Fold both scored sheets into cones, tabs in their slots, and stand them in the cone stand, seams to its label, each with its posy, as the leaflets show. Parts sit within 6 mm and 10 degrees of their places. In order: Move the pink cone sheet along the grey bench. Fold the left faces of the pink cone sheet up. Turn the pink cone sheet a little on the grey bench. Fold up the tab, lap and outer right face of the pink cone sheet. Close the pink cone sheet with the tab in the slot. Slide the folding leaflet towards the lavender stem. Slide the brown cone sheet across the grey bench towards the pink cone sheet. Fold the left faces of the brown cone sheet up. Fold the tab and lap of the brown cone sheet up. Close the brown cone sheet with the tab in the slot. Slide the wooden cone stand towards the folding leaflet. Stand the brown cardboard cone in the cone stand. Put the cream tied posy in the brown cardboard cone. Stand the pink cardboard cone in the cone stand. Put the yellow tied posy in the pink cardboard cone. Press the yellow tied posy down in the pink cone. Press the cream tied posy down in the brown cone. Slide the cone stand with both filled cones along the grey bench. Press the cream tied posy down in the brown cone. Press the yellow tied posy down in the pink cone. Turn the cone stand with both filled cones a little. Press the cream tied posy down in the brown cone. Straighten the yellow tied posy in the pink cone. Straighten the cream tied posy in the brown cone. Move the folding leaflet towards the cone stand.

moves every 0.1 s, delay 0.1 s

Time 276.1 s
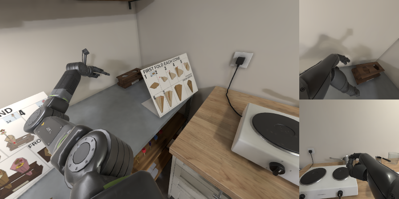C537 R631544222494564576584461539000t532578595i529610621m505540564r490537559l478538554e582569119 L415579442559556558572496431093t515507624i524400626m507399625r490460566l479461559e406571321 E560535

L512530533507487499500
L517525527506489499500
L518522522505490498500
R501500499 L516518519504491498500
L510510512
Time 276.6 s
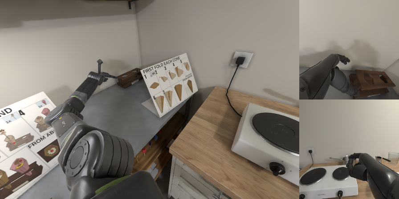C537 R631544222494564576584461539000t532578595i529610621m505540564r490537559l478538554e582569119 L421592456548548573584500445093t515507624i524400626m507399625r490460566l479461559e414576329 E560535

hold
hold
hold
hold
L502499500
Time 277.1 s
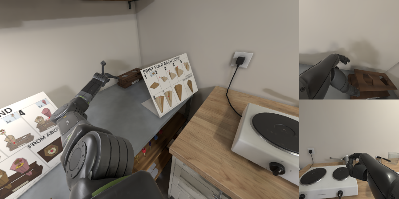C537 R631544222494564576584461539000t532578595i529610621m505540564r490537559l478538554e582569119 L422593458547547574585500447093t515507624i524400626m507399625r490460566l479461559e415576330 E560535

L504499500
L504499499
hold
L502498499
L502498500
hold
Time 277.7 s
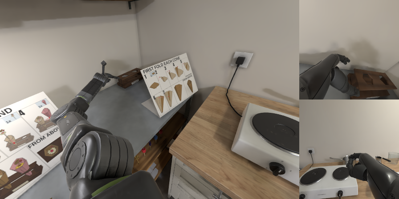C537 R631544222494564576584461539000t532578595i529610621m505540564r490537559l478538554e582569119 L423593458547547574585500447093t515507624i524400626m507399625r490460566l479461559e415577330 E560535

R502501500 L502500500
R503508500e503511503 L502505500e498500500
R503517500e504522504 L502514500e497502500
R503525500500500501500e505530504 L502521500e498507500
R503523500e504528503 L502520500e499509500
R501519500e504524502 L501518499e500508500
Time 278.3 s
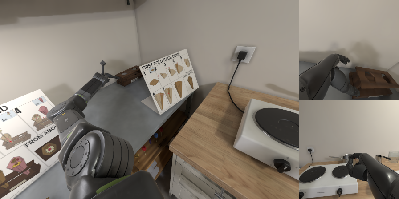C538 R628545220494564576584462539000t532578595i529610621m505540564r490537559l478538554e580572119 L420593456547548574585500447093t515507624i524400626m507399625r490460566l479461559e411572329 E560535

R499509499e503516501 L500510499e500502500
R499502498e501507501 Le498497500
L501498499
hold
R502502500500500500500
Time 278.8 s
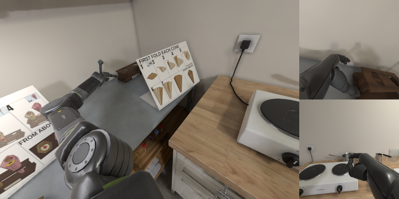C538 R625543219494564576584462539000t532578595i529610621m505540564r490537559l478538554e579571118 L417592454547547575585500447093t515507624i524400626m507399625r490460566l479461559e408567327 E560535

hold
L502499500
L509500500500502500500
R501500499 L519501501501504500500
L531502502501506500500
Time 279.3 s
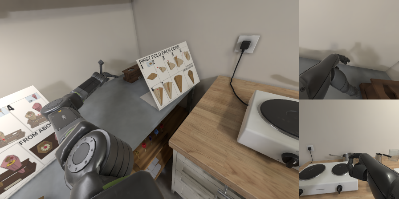C538 R626543219494564576584462539000t532578595i529610621m505540564r490537559l478538554e579571118 L419592454548547574584500445093t515507624i524400626m507399625r490460566l479461559e409567328 E560535

L538503504500506500500
L538507509500506500500
L535511515500505500500
L527512518
L520511517
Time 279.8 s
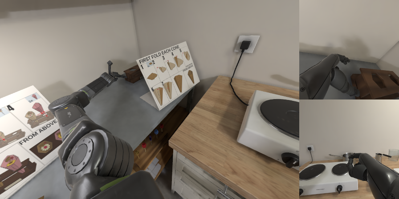C538 R625543219494564576584462539000t532578595i529610621m505540564r490537559l478538554e579571118 L436596459555547569578500438093t515507624i524400626m507399625r490460566l479461559e415566335 E560535

L512508513
L507504508500500500500
L505501504
R502500500 Lt501498501
Lt501497501
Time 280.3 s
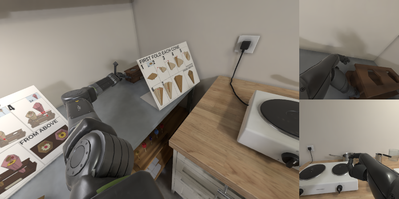C538 R625543219494564577584461539000t532578595i529610621m505540564r490537559l478538554e579571118 L440599464556546569578500437094t514509624i524400626m507399625r490460566l479461559e420565339 E560535

Lt501495501i500502500m500502500
Lt501494501i500504500m500505500
Li500504500
Lt501494501i500504500m500505500
Lt501494501i500504500m500505500
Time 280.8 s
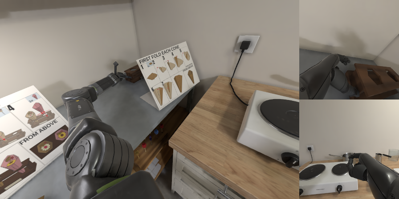C538 R626543219494564577584462539000t532578595i529610621m505540564r490537559l478538554e579571118 L441599464556546569577500437088t514507624i524404626m507404625r490460566l479461559e420565339 E560535

Lm500505500
Lt502494501i500503500m500505500
Li500503500m500505500
Li500504500m500505500
Lt502494500i500503500m500505500
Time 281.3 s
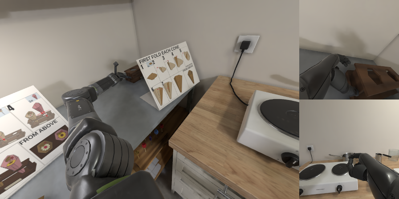C538 R626543219494564577584462539000t532578595i529610621m505540564r490537559l478538554e579571118 L441599464556547569577500437079t513505624i524409626m506412625r490460566l479461559e420565339 E560535

Li500504500m500505500
Lt502494500i500504500m500505500
Lt502499501i500504500m500505500
Li500504500m500505500
Li500504500m500505500
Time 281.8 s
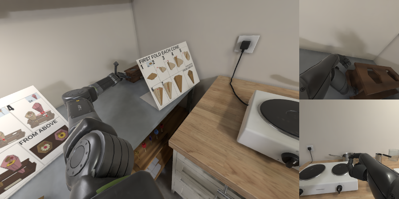C538 R626543219494564576584462539000t532578595i529610621m505540564r490537559l478538554e579571118 L441600464556547569578500437070t513502624i524415626m506420625r490460566l479461559e420565339 E560535

Li500504500m500505500
Lt502500500i500505500m500505500
Li500505500m500505500
Li500505500m500505500
Li500506500m500505500
